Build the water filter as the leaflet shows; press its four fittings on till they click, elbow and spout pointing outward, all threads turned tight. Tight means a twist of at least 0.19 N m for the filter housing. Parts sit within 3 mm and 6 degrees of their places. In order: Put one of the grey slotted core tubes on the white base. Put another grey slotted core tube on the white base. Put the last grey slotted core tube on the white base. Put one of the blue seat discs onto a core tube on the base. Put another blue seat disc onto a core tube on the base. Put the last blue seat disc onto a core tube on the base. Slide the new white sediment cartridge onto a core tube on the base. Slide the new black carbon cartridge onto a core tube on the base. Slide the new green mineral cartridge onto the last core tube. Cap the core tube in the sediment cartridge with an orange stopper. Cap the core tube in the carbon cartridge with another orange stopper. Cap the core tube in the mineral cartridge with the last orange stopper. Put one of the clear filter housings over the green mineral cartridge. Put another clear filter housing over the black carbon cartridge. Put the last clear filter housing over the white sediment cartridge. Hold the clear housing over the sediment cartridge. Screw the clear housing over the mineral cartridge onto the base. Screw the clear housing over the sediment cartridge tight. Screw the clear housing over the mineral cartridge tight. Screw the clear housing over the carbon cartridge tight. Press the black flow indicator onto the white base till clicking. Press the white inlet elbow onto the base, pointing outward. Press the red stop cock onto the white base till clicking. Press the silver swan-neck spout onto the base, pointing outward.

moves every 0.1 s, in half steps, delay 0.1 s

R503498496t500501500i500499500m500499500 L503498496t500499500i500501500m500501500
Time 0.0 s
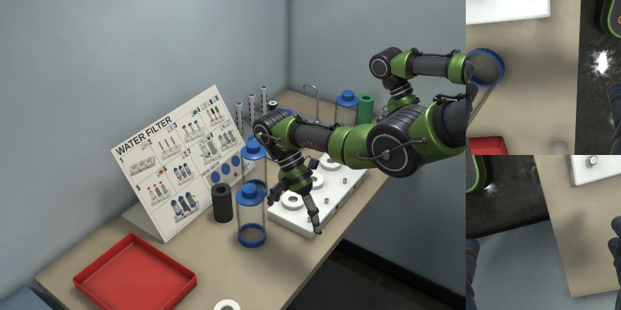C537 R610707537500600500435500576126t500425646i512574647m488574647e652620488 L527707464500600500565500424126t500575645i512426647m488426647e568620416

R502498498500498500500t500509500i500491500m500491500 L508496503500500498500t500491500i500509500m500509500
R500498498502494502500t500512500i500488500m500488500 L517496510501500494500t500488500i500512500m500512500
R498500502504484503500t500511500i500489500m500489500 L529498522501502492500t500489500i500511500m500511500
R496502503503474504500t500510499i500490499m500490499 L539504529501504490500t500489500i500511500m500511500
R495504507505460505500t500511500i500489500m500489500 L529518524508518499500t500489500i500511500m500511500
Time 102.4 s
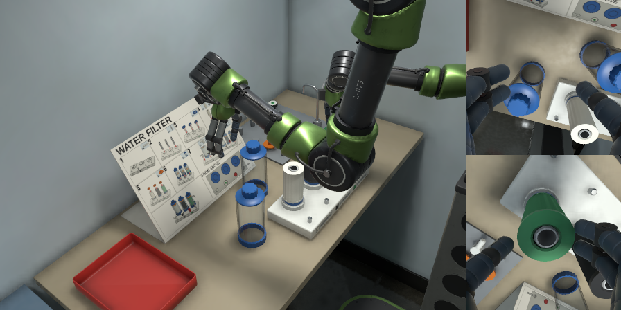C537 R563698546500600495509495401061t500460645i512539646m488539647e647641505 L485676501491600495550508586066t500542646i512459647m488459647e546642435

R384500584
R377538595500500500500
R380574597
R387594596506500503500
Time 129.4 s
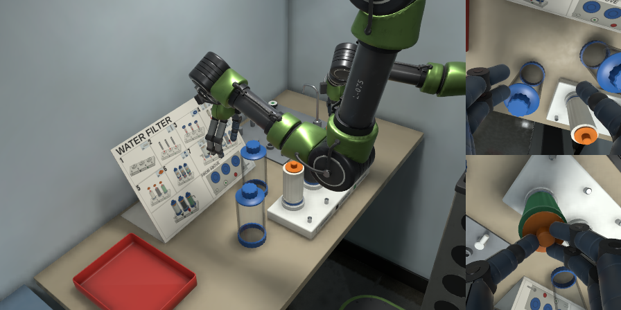C537 R564694545500600496510496401008t500487645i512515646m488509647e649640505 L485676501491600495550508586066t500542646i512459647m488459647e546642435

hold
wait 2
Rt500503499i500497499m500498499
R500496498t500501500i500499500m500499500
R500494498t500498500i500502500m500502500
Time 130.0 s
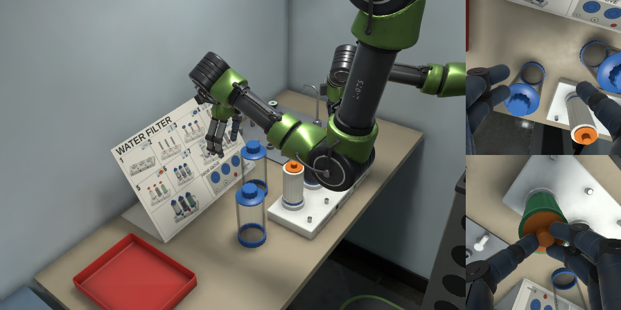C537 R564695545500600496510496401008t500487645i512515646m488510647e649640505 L485676501491600495550508586066t500542646i512459647m488459647e546642435

R500492498t500497500i500503500m500503500
R502486498t500496500i500504500m500504500
R504478501t500492500i500508500m500512500
R508468513t500484500i500516500m500519500
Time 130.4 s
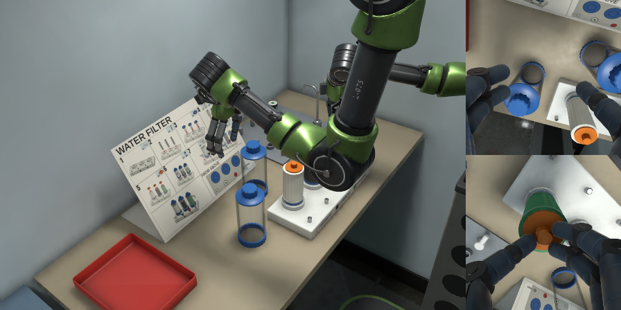C537 R564694545500600496510496401014t500484645i512518646m488512647e649640505 L485676501491600495550508586066t500542646i512459647m488459647e546642435

R514460530498502498500t500478500i500522500m500524499
R526464562497504496500t500481500i500518500m500520499
R537472590497504496500i500510500m500513500
R547482615497504496500m500506500
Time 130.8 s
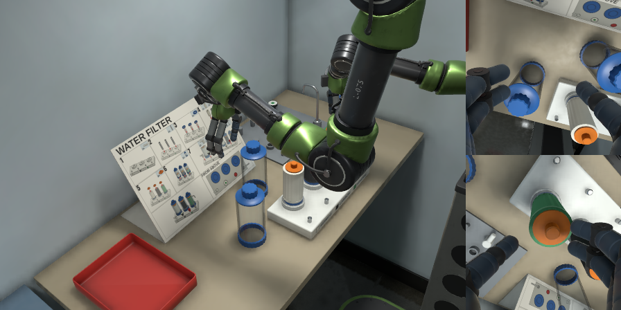C537 R566689549500600495509495401056t500463645i512537647m488535647e647640504 L485676501491600495550508586066t500542646i512459647m488459647e546642435

R554486626499504494500
R557488633
R558492631501502494500
R555494622501502496500
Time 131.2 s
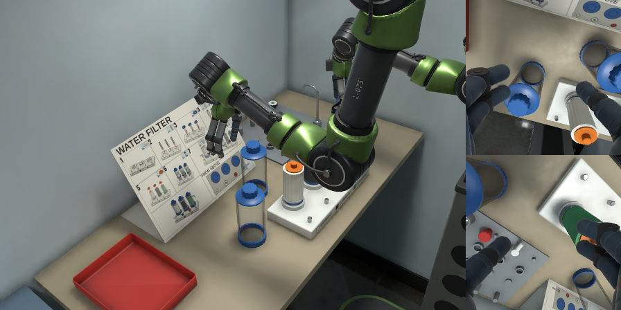C537 R573687567503600493507493400065t500458645i512541647m488541647e640641501 L485676501491600496550508586066t500542646i512459647m488459647e546642435

R550500609
R543504590
R535506573
R525506552500500498500
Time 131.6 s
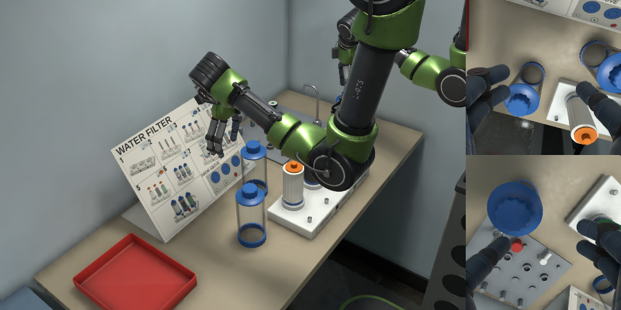C537 R581687585504600492506492400065t500458645i512541647m488541647e632643504 L485676501491600495550508586066t500542646i512459647m488459647e546642435

R518506535
hold
hold
hold
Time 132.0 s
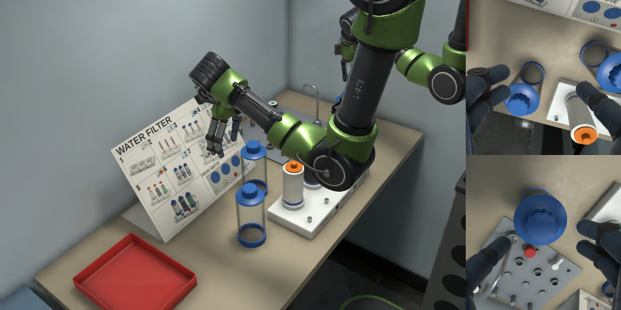C537 R584688592505600492506492401065t500458645i512541647m488541647e629643507 L485676501491600495550508586066t500542646i512459647m488459647e546642435

R502498500
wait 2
R500514498t500505500i500495500m500495500
R500528498502502500500
R501544496t500505500i500495500m500495500
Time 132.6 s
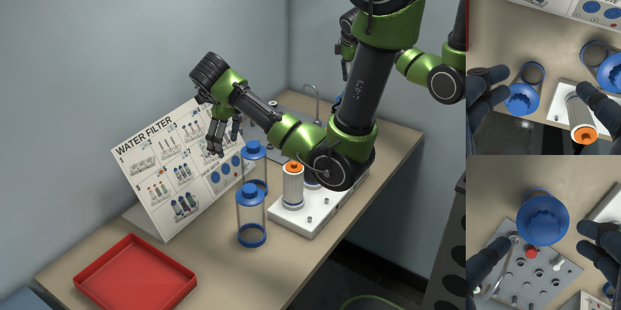C537 R584688593505600492506492400064t500459645i512540647m488540647e628643508 L485676501491600495550508586066t500542646i512459647m488459647e546642435

R501550496t500505500i500495500m500495500
R501546496t500505500i500495500m500495500
R502536498t500505500i500495500m500495500
R502522498t500505500i500495500m500495500
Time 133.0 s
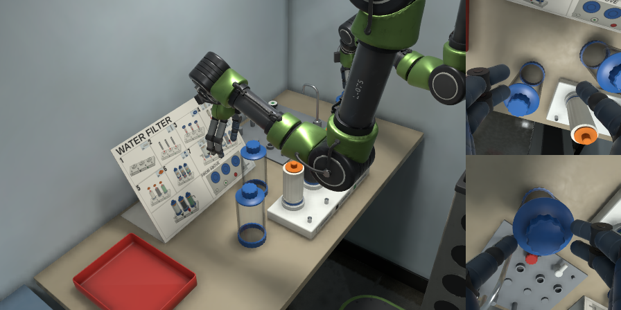C537 R584695592505600493505493400051t500466645i512534647m488534647e629643507 L485676501491600495550508586066t500542646i512459647m488459647e546642435

Rt500505500i500495500m500495500
Rt500505500i500495500m500495500
Rt500505500i500495500m500495500
Rt500505500i500495500m500495500
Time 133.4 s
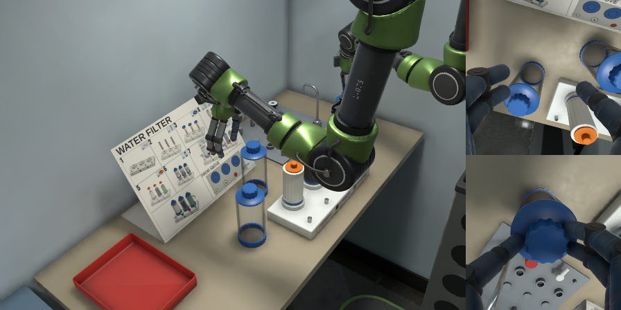C537 R584698592505600493505493400038t500472645i512528647m488528647e629643506 L485676501491600495550508586066t500542646i512459647m488459647e546642435

Rt500505500i500499500m500499500
Rt500505500
Rt500506500
Rt500506499i500500499
Rt500507499
Rt500507499
Ri500499500
Rt500506500i500499500
Rt500506500
R501500496t500507499m500498499
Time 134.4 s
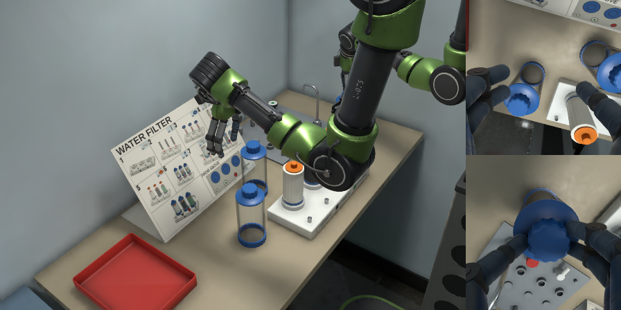C537 R584698593505600494505494400035t500477647i512530647m488529647e629643506 L485676501491600495550508586066t500542646i512459647m488459647e546642435

R503490496t500508499
R503476496t500508499
R502450498t500503498m500498499
R498426498t500513494i500488497m500488497
R492402485500498500500t500524488i500479494m500478494
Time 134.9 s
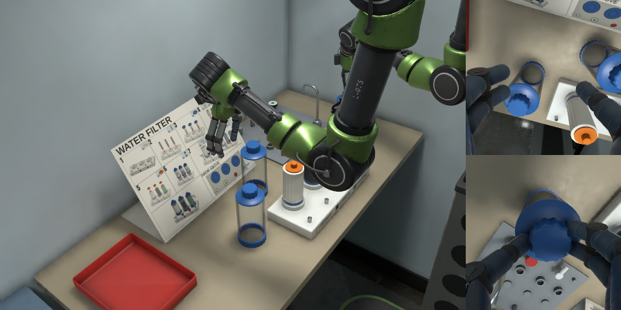C537 R584695592505600493505493400033t500480647i512531647m488531647e629643506 L485676501491600495550508586066t500542646i512459647m488459647e546642435

R484388466498496500500t500531483i500472491m500472491
R474378440498492500500t500530484i500473491
R463374416500490500500
R456370403500488500500
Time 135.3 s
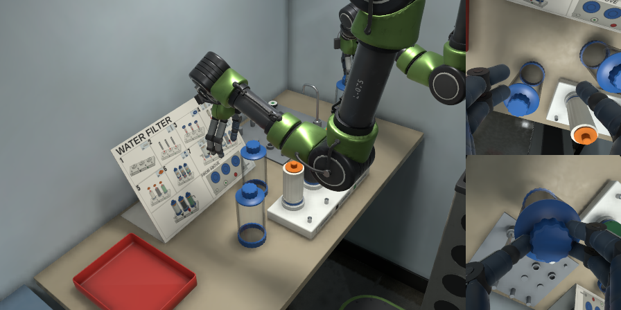C537 R582679589505600493506493400030t500482645i512529647m488529647e629643507 L485676501491600495550508586066t500542646i512459647m488459647e546642435

R453368395500486500500
R452372391500486500500
R452380387498484502500
R453402381498484502500
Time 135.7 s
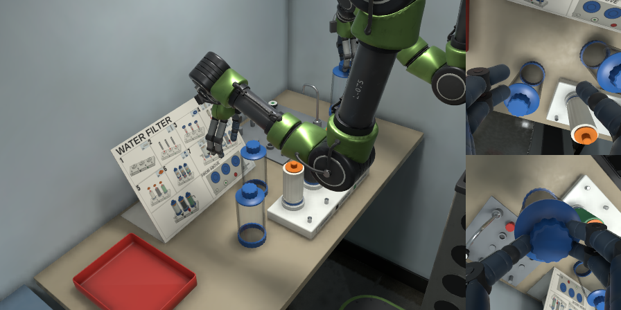C537 R575659574506600495513494401030t500482645i512529647m488529647e630643508 L485676501491600495550508586066t500542646i512459647m488459647e546642435

R454428377496484501500
R461462386498484502500
R467490401498486500500
R479508427
